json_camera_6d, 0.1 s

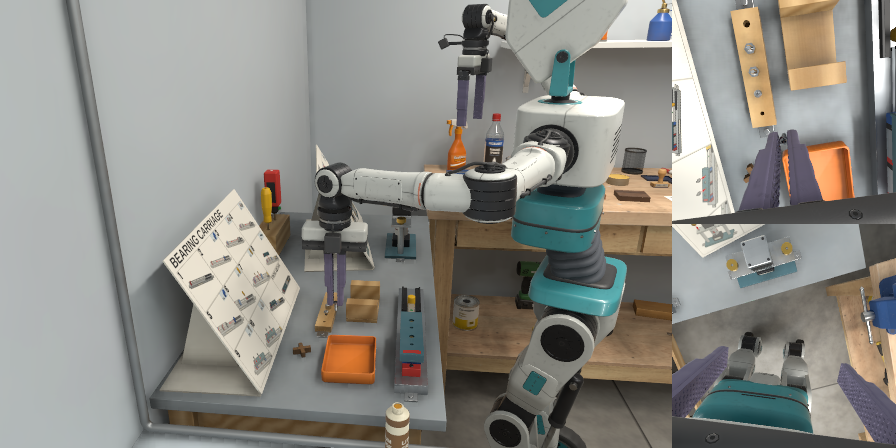R 368 -292 1462, 2 94 34, 52 -30 80, 128. L -1 157 1128, 1 94 34, 99 4 -12, 9. Base. Camera 623, -2 -94 -34
{"right": {"position": [0.368, -0.292, 1.462], "rotation": [-0.851, -0.167, 0.497, 0.525, -0.300, 0.797], "gripper": 0.128}, "left": {"position": [-0.001, 0.157, 1.128], "rotation": [0.127, -0.341, 0.931, 0.992, 0.037, -0.122], "gripper": 0.009}, "base": [0.000, 0.000, 0.000]}

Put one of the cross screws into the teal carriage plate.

{"right": {"position": [0.368, -0.292, 1.462], "rotation": [-0.851, -0.168, 0.497, 0.525, -0.300, 0.797], "gripper": 0.128}, "left": {"position": [0.037, 0.160, 1.090], "rotation": [0.127, -0.340, 0.932, 0.992, 0.029, -0.124], "gripper": 0.000}, "base": [0.000, 0.000, 0.000]}
